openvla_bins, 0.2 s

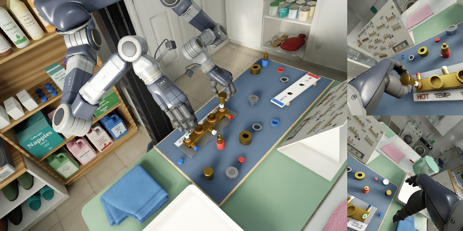R 22 -1 666, 22 66 72, 64 46 -62, 96, tips 15 -12 123, 21 106 124, 4 106 125, -13 107 122, -28 104 102. L 208 -83 923, 22 66 72, -84 -25 49, 27, tips 15 -26 124, 24 -68 125, 6 -68 125, -10 -42 56, -22 -41 51. Base. Camera 780, -22 -66 -71

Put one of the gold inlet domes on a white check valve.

128 128 128 128 128 128 255 128 128 128 128 128 128 128 128 128 128 128 128 128 128 128 125 131 129 125 122 121 32 128 128 128 128 128 128 128 128 128 128 128 128 128 128 128 128 128 128
